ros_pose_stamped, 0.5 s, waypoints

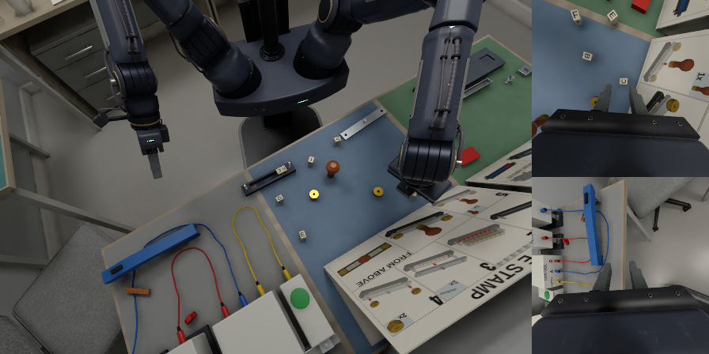R 397 -383 130, 53 -24 -81, -82 -37 -43, 32. L 569 236 79, -8 32 -94, 86 50 10, 32. Camera 734 -87 705, -40 -3 -92, 18 98 -12
right_pose: {position: {x: 0.3970, y: -0.3833, z: 0.1299}, orientation: {x: -0.773, y: 0.556, z: -0.300, w: 0.061}}
right_gripper: {position: 0.0320}
left_pose: {position: {x: 0.5689, y: 0.2358, z: 0.0792}, orientation: {x: -0.484, y: -0.859, z: -0.124, w: 0.115}}
left_gripper: {position: 0.0321}

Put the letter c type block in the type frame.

right_pose: {position: {x: 0.3971, y: -0.3834, z: 0.1297}, orientation: {x: -0.773, y: 0.556, z: -0.300, w: 0.061}}
left_pose: {position: {x: 0.5692, y: 0.2612, z: 0.0696}, orientation: {x: -0.467, y: -0.871, z: -0.072, w: 0.130}}
